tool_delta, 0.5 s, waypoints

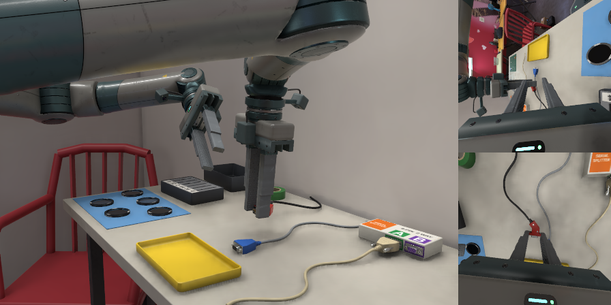R 50 246 811, -6 100 4, 46 7 -89, 31. L -35 169 921, 22 53 -82, -45 80 40, 41. Camera 1082, 0 17 98, 100 0 0

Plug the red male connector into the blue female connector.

R452451467531480491469 L479507543526508503500
